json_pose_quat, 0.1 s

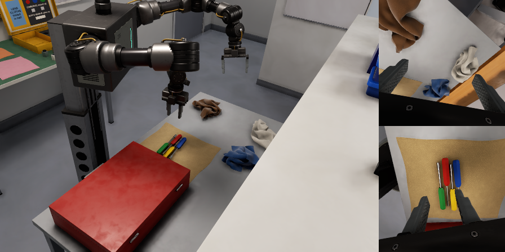R 380 -74 167, 0 -1 -100, 98 -20 0, 44. L 632 280 257, 17 -27 -95, 98 0 17, 110. Base. Camera 584 -1167 941, -9 79 -60, 98 17 7
{"right": {"position": [0.380, -0.074, 0.167], "rotation": [0.002, 0.776, 0.631, -0.002], "gripper": 0.044}, "left": {"position": [0.632, 0.280, 0.257], "rotation": [0.155, 0.706, 0.690, -0.033], "gripper": 0.110}, "base": [0.000, 0.000, 0.000]}

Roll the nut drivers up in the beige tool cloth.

{"right": {"position": [0.380, -0.076, 0.167], "rotation": [0.000, 0.776, 0.631, -0.001]}, "left": {"position": [0.634, 0.276, 0.257], "rotation": [0.153, 0.706, 0.690, -0.033]}, "base": [0.000, 0.000, -0.084]}
